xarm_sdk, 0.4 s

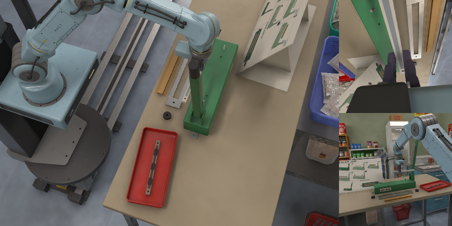R 621 135 178, 0 0 -100, -100 0 0, 13. Base. Camera 823 -599 1329, -18 42 -89, 94 34 -3
arm.set_servo_cartesian([621.4, 135.4, 178.3, -180.0, 0.1, -90.2])
arm.set_gripper_position(152)
base.move(0.0, 0.0, 0.0)

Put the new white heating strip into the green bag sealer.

arm.set_servo_cartesian([659.7, 210.7, 146.0, -179.9, 0.1, -90.3])
arm.set_gripper_position(105)
base.move(0.0, 0.1, 0.0)
